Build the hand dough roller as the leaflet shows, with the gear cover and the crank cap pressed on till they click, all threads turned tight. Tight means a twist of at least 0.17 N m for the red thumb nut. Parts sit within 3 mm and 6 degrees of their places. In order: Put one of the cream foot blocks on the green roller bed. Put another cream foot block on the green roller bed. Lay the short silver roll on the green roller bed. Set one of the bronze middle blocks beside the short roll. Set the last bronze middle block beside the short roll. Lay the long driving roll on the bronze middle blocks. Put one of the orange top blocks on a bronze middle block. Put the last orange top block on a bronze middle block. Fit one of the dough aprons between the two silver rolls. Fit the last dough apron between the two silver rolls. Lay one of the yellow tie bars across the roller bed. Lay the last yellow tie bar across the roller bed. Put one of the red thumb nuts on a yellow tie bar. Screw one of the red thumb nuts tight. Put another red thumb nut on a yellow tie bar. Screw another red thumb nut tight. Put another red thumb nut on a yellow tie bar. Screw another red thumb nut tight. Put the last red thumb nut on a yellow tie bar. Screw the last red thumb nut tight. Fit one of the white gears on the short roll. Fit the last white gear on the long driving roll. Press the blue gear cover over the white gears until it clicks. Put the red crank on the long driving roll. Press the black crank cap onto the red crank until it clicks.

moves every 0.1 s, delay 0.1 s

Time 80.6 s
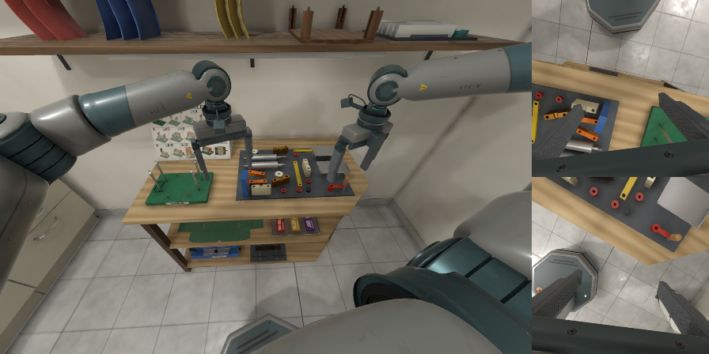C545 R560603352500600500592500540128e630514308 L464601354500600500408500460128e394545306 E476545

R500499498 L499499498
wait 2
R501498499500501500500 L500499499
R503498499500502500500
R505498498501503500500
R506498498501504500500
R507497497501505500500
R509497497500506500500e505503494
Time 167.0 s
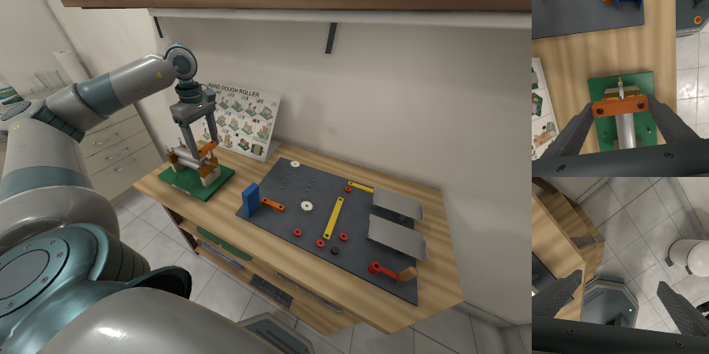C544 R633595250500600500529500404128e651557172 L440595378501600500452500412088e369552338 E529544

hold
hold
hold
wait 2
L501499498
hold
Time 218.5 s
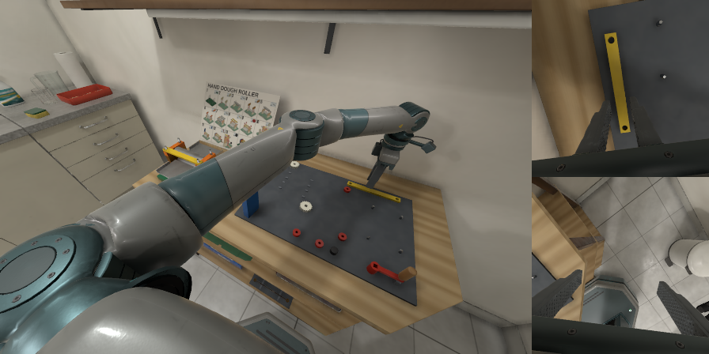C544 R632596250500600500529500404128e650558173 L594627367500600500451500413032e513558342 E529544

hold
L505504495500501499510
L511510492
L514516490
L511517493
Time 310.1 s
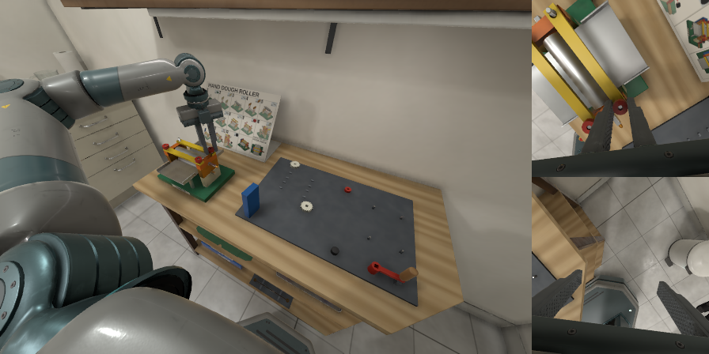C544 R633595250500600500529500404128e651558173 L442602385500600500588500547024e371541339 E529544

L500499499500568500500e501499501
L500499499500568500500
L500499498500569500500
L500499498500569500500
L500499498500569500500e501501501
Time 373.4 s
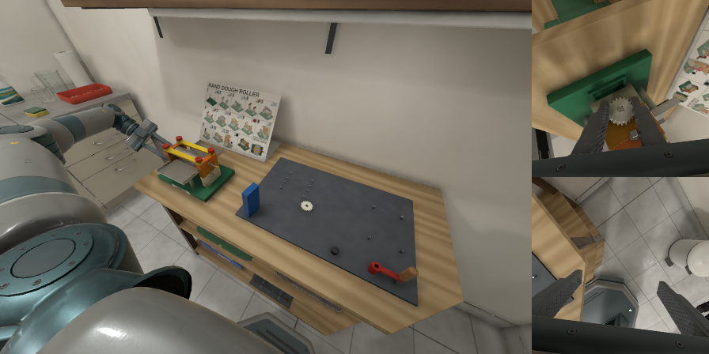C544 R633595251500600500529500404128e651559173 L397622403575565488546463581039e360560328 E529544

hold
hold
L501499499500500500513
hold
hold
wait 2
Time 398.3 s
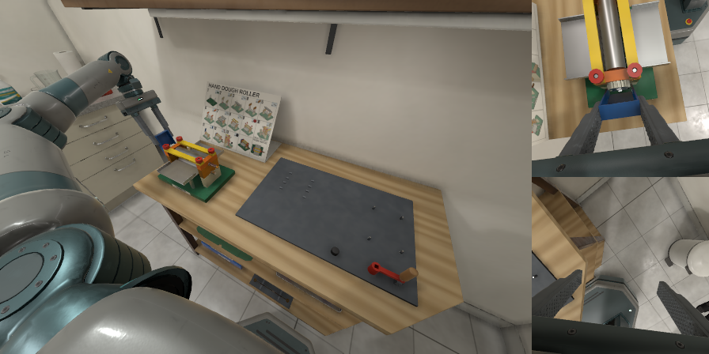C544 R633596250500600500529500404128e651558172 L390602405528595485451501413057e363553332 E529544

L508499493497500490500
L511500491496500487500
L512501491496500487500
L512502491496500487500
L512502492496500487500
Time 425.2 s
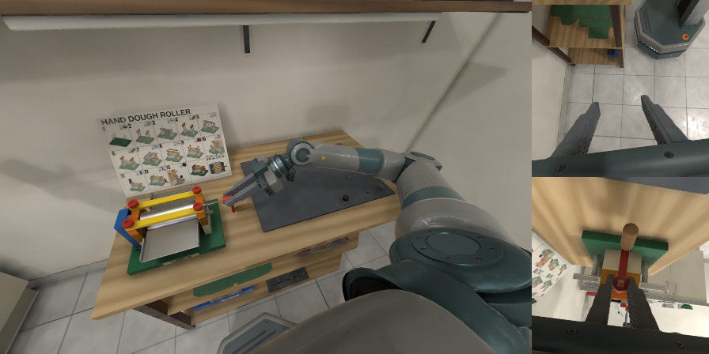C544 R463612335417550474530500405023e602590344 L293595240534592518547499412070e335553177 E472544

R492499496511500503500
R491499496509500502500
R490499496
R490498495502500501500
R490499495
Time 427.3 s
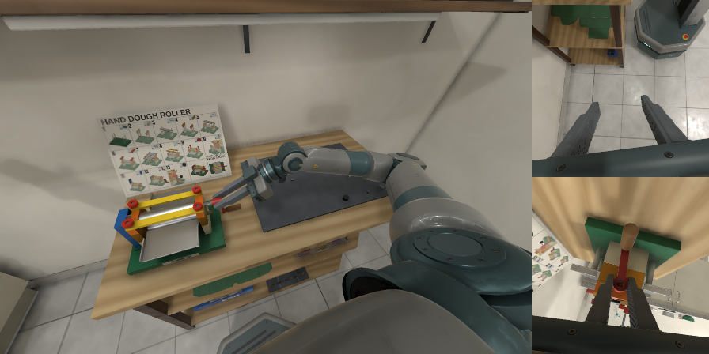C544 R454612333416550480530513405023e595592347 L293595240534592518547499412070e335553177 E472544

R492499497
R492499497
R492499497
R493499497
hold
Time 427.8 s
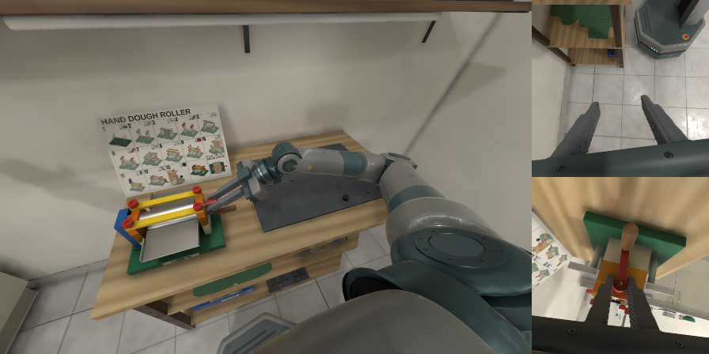C544 R451612331416551480530513405023e591594349 L293595240534592518547499412070e335553177 E472544

hold
hold
R501500499500500500522
hold
hold
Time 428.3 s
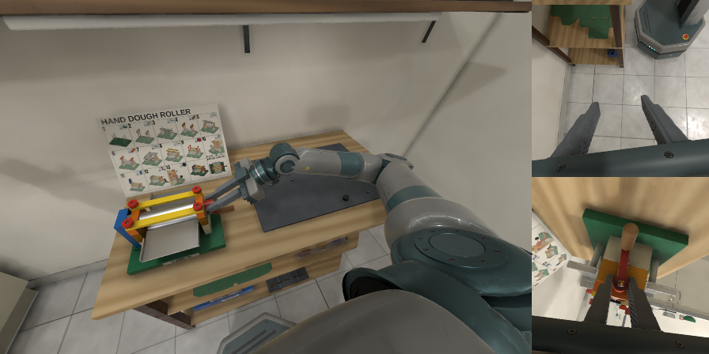C544 R449612331416551480530513405040e589595349 L293595240534592518547499412070e335553177 E472544

R501499500
R502498500
R509494502
R519489504
R532487507498501499500
R543489509494502496500
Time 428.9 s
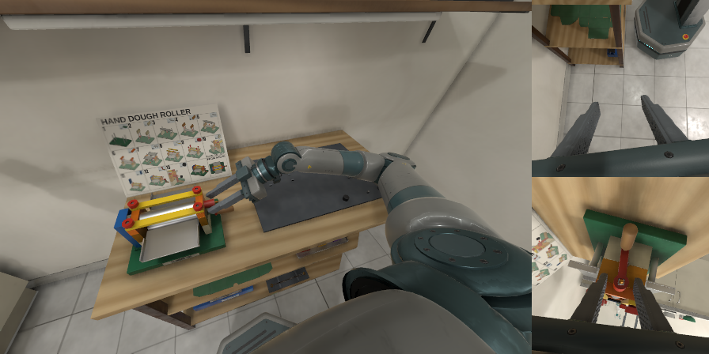C544 R452611331416551480530513405045e592593349 L293595240534592518547499412070e335553177 E472544

R557497512486506491500
R567505513478510485500
R573510514470515480500
R576512514465518475500
R577513515462522471500
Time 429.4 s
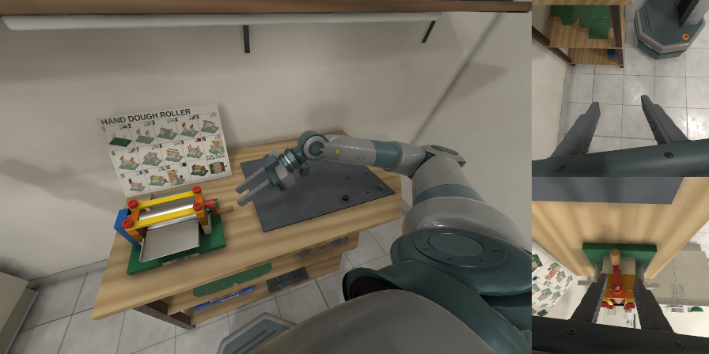C544 R475610337422558477519487403045e612581340 L293595240534592518547499412070e335553177 E472544

R578513515461525468500
R578513514461528464500
R579513514462530462500
R579513514464532459500
R580513515467534458500
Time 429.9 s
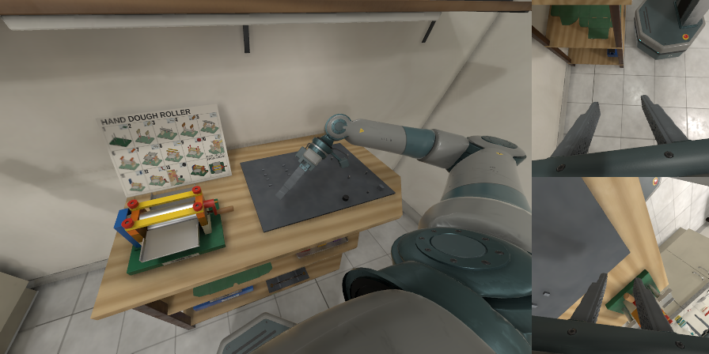C544 R508616343442574464466439429045e624568330 L293595240534592518547499412070e335553177 E472544

R580512515470534457500
R580512515474533457500
R579512514478531459500
R578511515482529461500
R575510514485526465500
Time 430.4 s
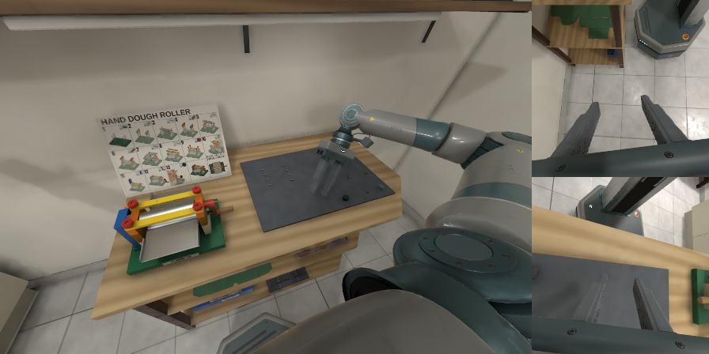C544 R542621350469582451410459488045e628564327 L293595240534592518547499412070e335553177 E472544

R568509513489521470500
R553508510493514479500
R537506507496508486500
R520503504498504492500
hold
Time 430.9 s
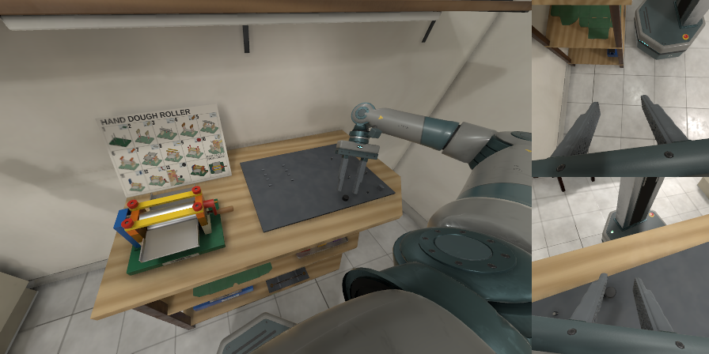C544 R568625355486582444402496520045e629563325 L293595240534592518547499412070e334553177 E472544

hold
hold
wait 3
R500500499
hold
hold
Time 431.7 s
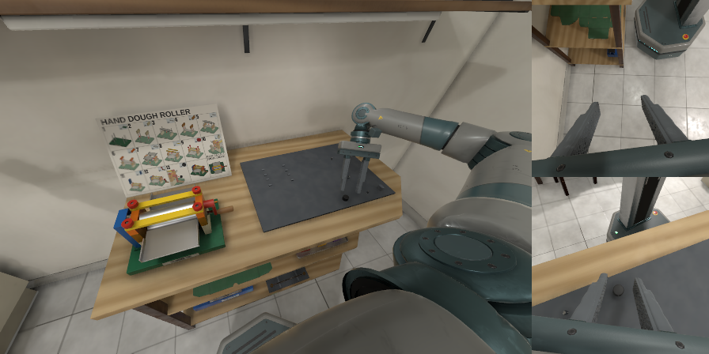C544 R570625355488582444402500521045e629563325 L293595240534592518547499412070e334553177 E472544

hold
R501506499
R501514499
R501521498
R500523499
R501521499
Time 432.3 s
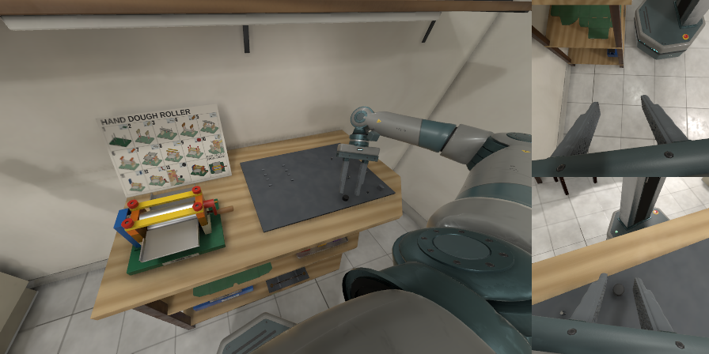C544 R570629355488582444402500521045e629564325 L293595240534592518547499412070e335553177 E472544

R500517499501500501500
R501510499e499498502
hold
hold
hold
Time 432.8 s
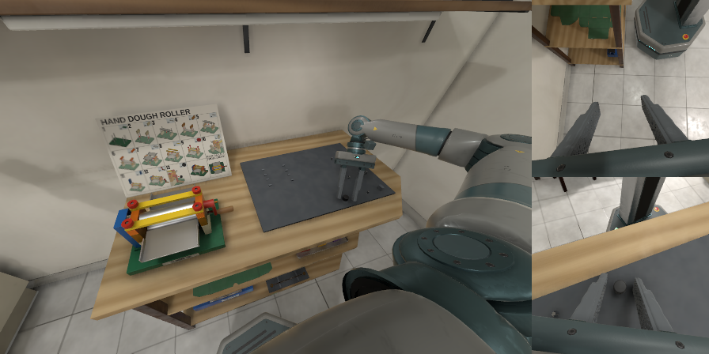C544 R571636355487582444402500521045e629564325 L293595240534592518547499412070e334553177 E472544

R500500499
R500500499500500500460
R500500499500500500460
R501499499500500500477
hold
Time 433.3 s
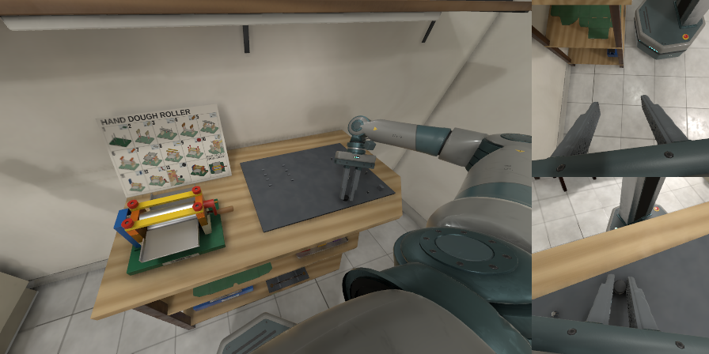C544 R570636355487582444402500521021e629564326 L293595240534592518547499412070e334553177 E472544

R501497500
R499488499
R496478499501499502500
R485473496502495506500
R470475493504491512500
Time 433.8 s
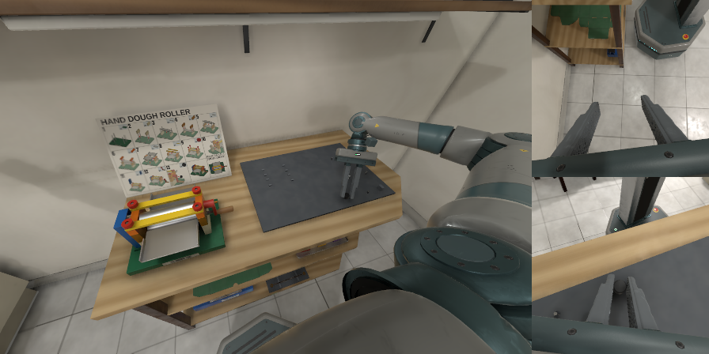C544 R570632355487582444402498521021e629563325 L293595240534592518547499412070e334553177 E472544

R450481489507484520500
R434487487510478528500
R424489485514472535500
R420490484517468539500
R419489484522466542500
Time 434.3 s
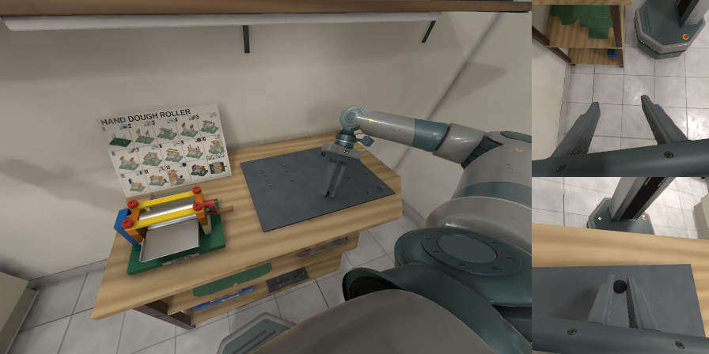C544 R545625350474583450408463488021e627564327 L293595240534592518547499412070e335553177 E472544

R419489484525465543500
R419489485529464544500
R419488485532464543500
R419488485535466541500e482517515
R419487485536468539500
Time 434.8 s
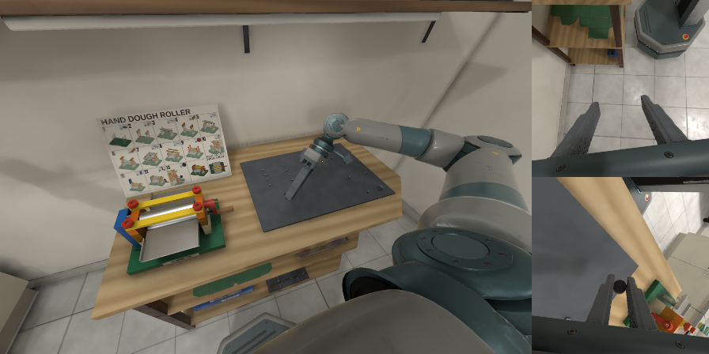C544 R510620344447576461465439429021e623570332 L293595240534592518547499412070e335553177 E472544

R420487485537471536500
R421487485536474533500
R424488485532479528500
R430489485527483523500
R446491489520489516500
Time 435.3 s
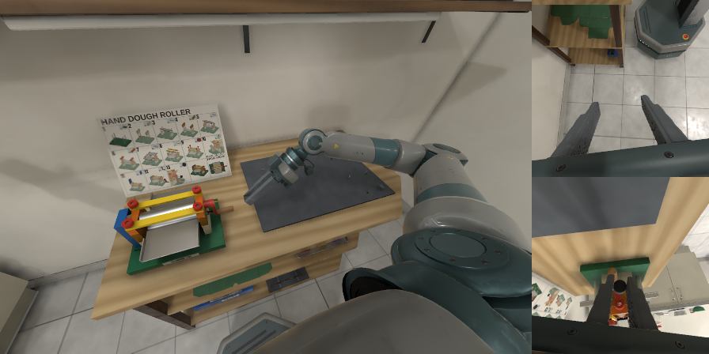C544 R475615338427562472521482404021e610581341 L293595240534592518547499412070e335553177 E472544

R463493492513494510500
R481496496507497505500
hold
hold
hold
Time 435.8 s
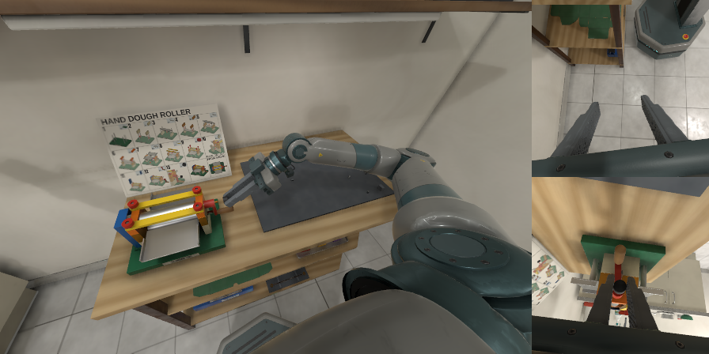C544 R463613335422558475530500405021e599588346 L293595240534592518547499412070e335553177 E472544

R497499499
R494499497500500501500
R491499496
R491499496
R491499496
R492499497
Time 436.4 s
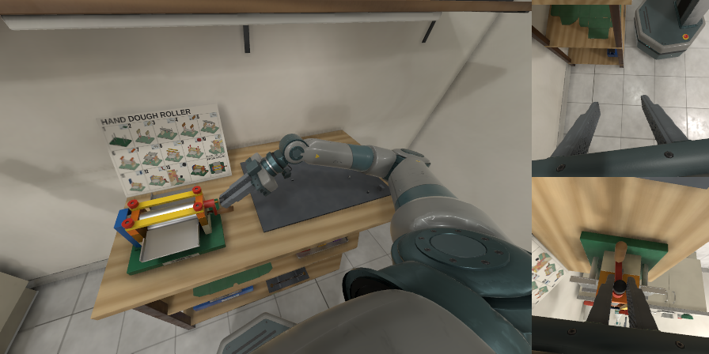C544 R460613334422557475530500405021e596590347 L293595240534592518547499412070e335553177 E472544

R495500498
hold
R500499499
R501499499
hold
hold
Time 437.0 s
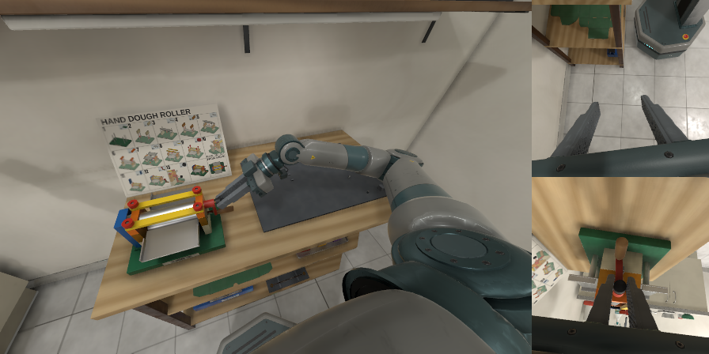C544 R457613333422557475530500405021e594591349 L293595240534592518547499412070e335553177 E472544

R499499499
R496499498
R494499497
R493499497
hold
hold
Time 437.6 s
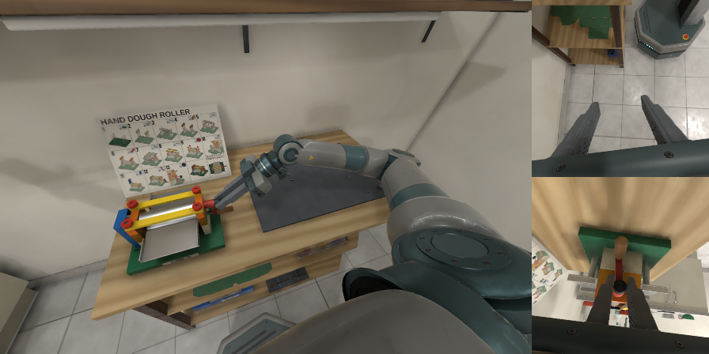C544 R456613333422557475530500405021e592591349 L293594240534592518547499412070e334553177 E472544

hold
hold
R497499499
R500499499
R502499500
R504499501
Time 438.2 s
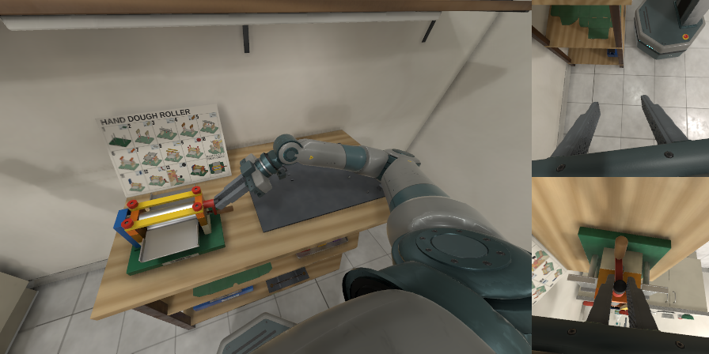C544 R456613333422557475531500405021e592591349 L293595240534592518547499412070e335553177 E472544

R504499501
hold
hold
R503499500
hold
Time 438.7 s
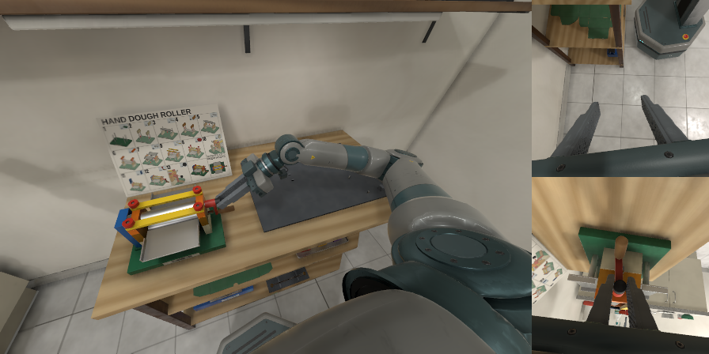C544 R457613333422557475531500405021e593591349 L293595240534592518547499412070e335553177 E472544

hold
R502499500496500499500
R501499499492500497500e495497504
R501499499489500496500
R501499499489500496500
hold
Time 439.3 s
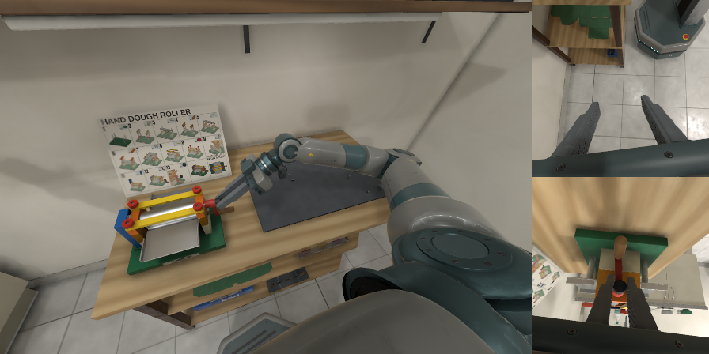C544 R457613333423557470531492405021e592590349 L293595240534592518547499412070e335553177 E472544

hold
hold
hold
R501499500500500500529
hold
hold
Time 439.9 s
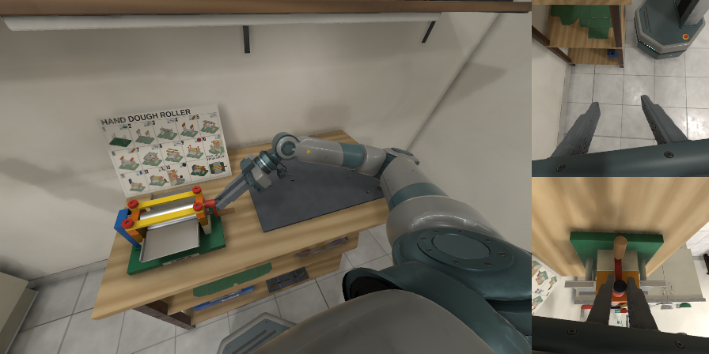C544 R457613333425557467531486406033e591590350 L293595240534592518547499412070e335553177 E472544

hold
R505496501
R511491503
R517485506
R520480507
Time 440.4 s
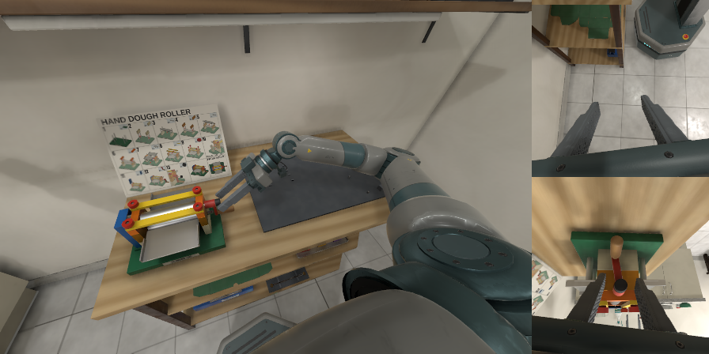C544 R458612333425557467531486406050e592590350 L293595240534592518547499412070e335553176 E472544

R523473509
R527465511
R530460513
R530458513
R526464510
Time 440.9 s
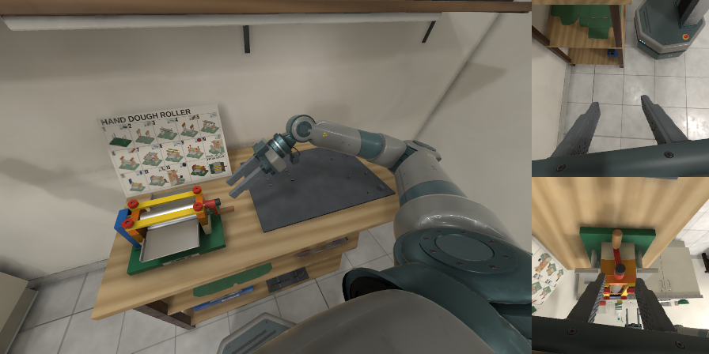C544 R468600338425557467530486406050e601582347 L293595240534592518547499412070e335553176 E472544

R520472508
R513483504
hold
hold
hold
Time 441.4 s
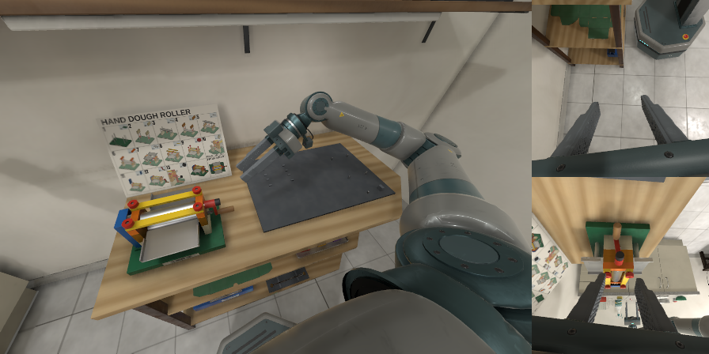C544 R476589341425557467530486406050e606576345 L293595240534592518547499412070e335553177 E472544

R494509497501500501488
R487520493503500502500
R478534488506500502500
R473541486509501503500
R473541486509501503500
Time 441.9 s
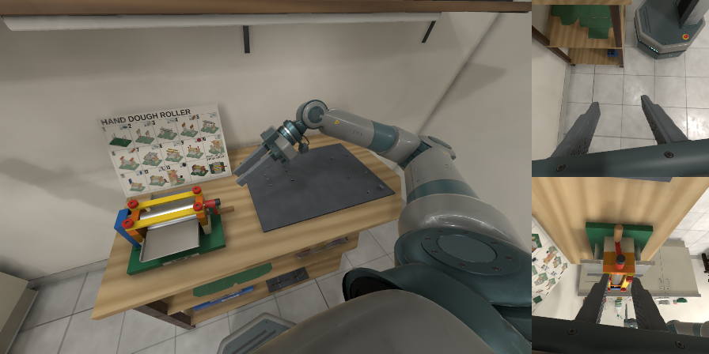C544 R472595339424557469531489405038e604579346 L293595240534592518547499412070e335553177 E472544

R476535488508501503500e485519504
R480526490505500502500
R483520492503500501500
R484516493
R486513494
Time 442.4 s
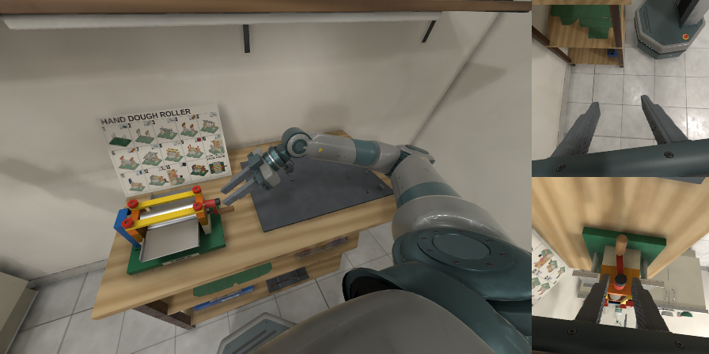C544 R461609334422557474531499405038e597587348 L293595240534592518547499412070e335553177 E472544

R490508496
hold
hold
hold
hold
hold
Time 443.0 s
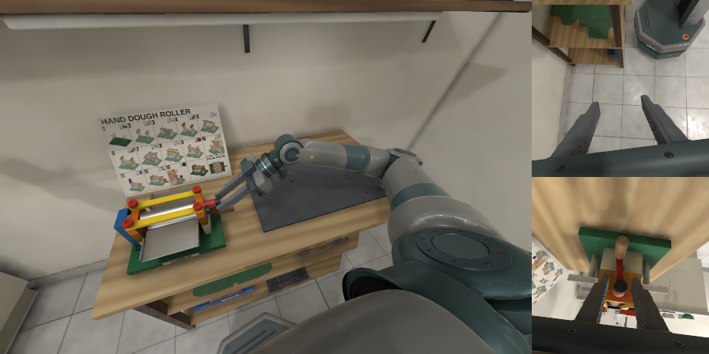C544 R457613333422557475530500405038e593590349 L293594240534592518547499412070e335552177 E472544

R501499499500500500462
R502499498
hold
hold
hold
hold
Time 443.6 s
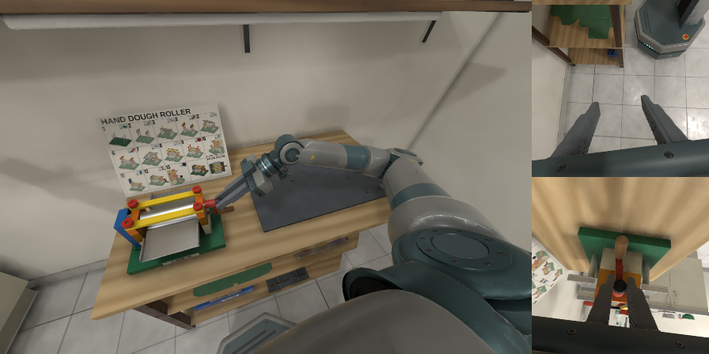C544 R457613333422557475530500405021e593590349 L293595240534592518547499412070e335553177 E472544

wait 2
R501499499497499499500
R501499499493499498500
R501499500491500497500
R501499500490500497500
R501499500491500497500
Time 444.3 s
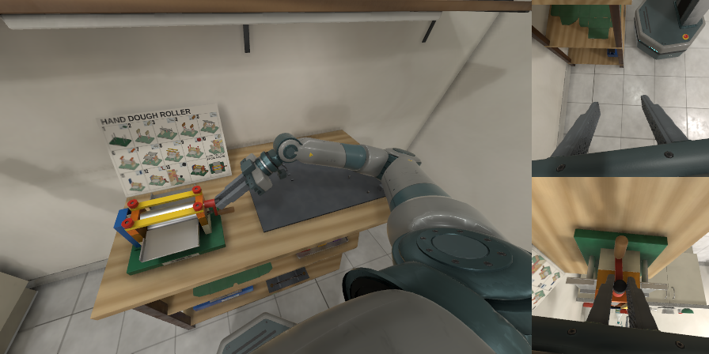C544 R457613333423557471530492405021e592590349 L293595240534592518547499412070e335553177 E472544

R501499499491500497500
R501499500494500498500
hold
R501499500
hold
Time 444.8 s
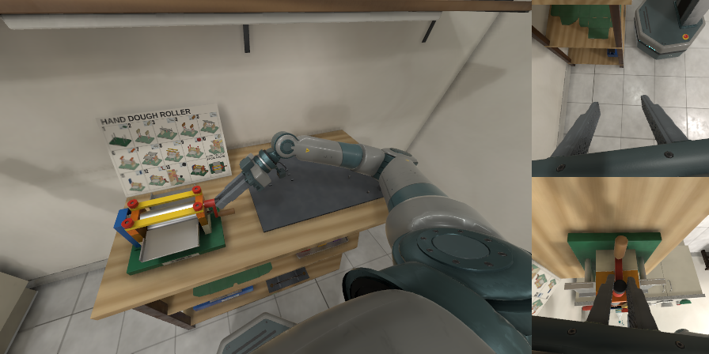C544 R457613333425556465530481406021e591591350 L293595240534592518547499412070e335553177 E472544

hold
R501499500500500500519
hold
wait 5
R508494502
R516488506
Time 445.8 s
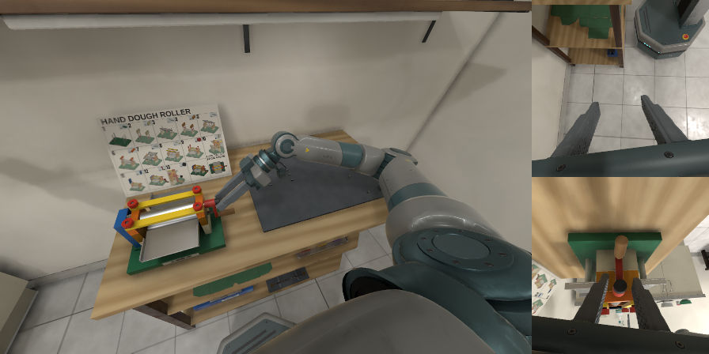C544 R457613333425556465530481406040e591591350 L293595240534592518547499412070e335553177 E472544

R523481510
R526476511
R529467513
R531460513
R531456514
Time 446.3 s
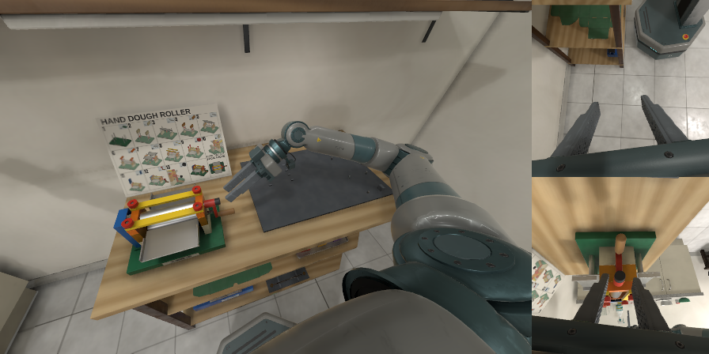C544 R465605337425556465530481406040e598585348 L293594240534592518547499412070e335553177 E472544

R530457513
R524466510e513480496
R517476507
R509487504
hold
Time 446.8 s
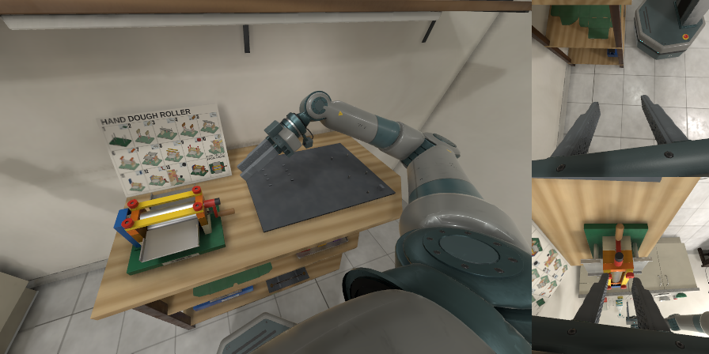C544 R476589342425557465529481406040e606576346 L293595240534592518547499412070e335553177 E472544

R502498500
hold
R501499499500500501500
hold
hold
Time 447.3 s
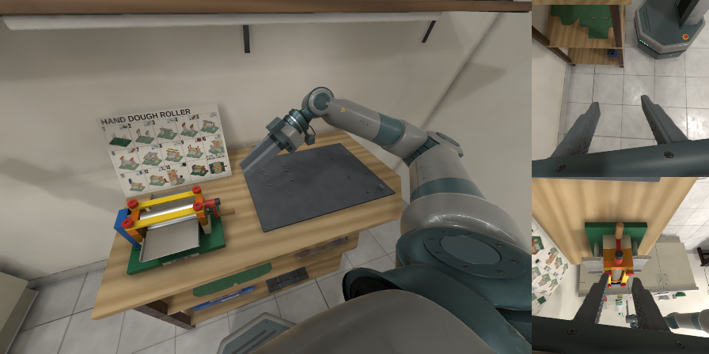C544 R477587342425556465530481406040e606575345 L293595240534592518547499412070e335553177 E472544

hold
hold
hold
hold
hold
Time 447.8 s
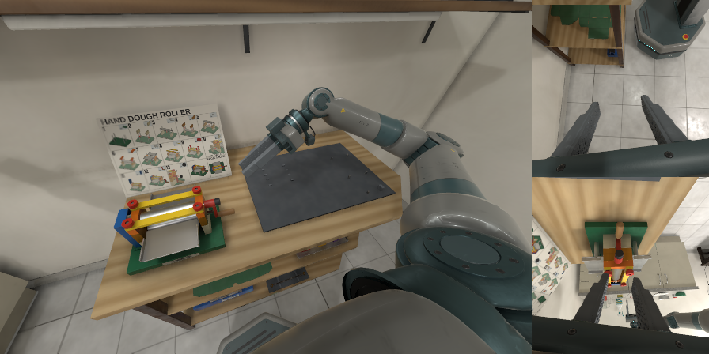C544 R477587342425556465530481406040e606575345 L293595240534592518547499412070e335553177 E472544

hold
hold
hold
hold
hold
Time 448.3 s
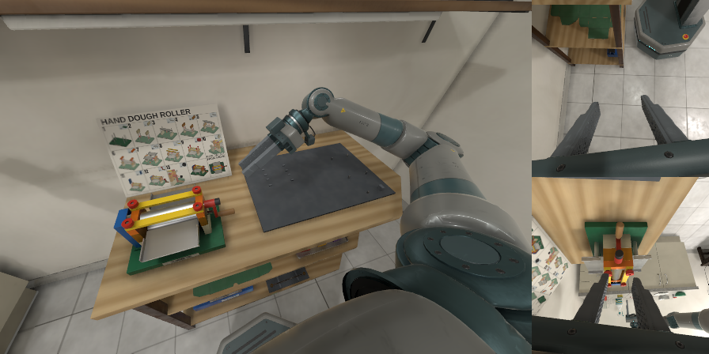C544 R477587342425556465530481406040e606575345 L293595240534592518547499412070e335553177 E472544

done
